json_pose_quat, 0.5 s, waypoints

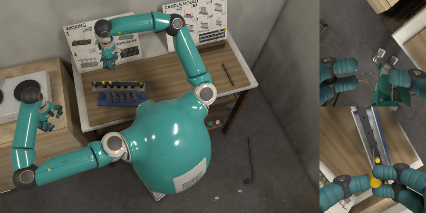R 397 35 1212, 0 1 -100, -64 77 1, 0, tips 0 -10 129, 12 8 130, -12 6 130. L 325 399 1124, 1 0 -100, 49 -87 0, 32, tips 0 25 129, 12 -24 131, -12 -24 131. Base. Camera -369 249 2193, 40 -25 -88, -55 -84 -2
{"right": {"position": [0.397, 0.035, 1.212], "rotation": [0.004, -0.342, 0.940, 0.004], "gripper": 0.000, "thumb": [0.000, -0.010, 0.129], "index": [0.012, 0.008, 0.130], "middle": [-0.012, 0.006, 0.130]}, "left": {"position": [0.325, 0.399, 1.124], "rotation": [0.001, 0.968, 0.251, 0.003], "gripper": 0.032, "thumb": [0.000, 0.025, 0.129], "index": [0.012, -0.024, 0.131], "middle": [-0.012, -0.024, 0.131]}, "base": [0.000, 0.000, 0.000]}

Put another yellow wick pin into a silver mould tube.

{"right": {"position": [0.397, 0.035, 1.203], "rotation": [0.008, -0.339, 0.941, -0.002], "thumb": [0.000, -0.006, 0.127], "index": [0.012, 0.004, 0.128], "middle": [-0.012, 0.003, 0.128]}, "left": {"position": [0.326, 0.399, 1.124], "rotation": [0.002, 0.968, 0.252, 0.005], "thumb": [0.000, 0.026, 0.129], "middle": [-0.012, -0.025, 0.131]}}
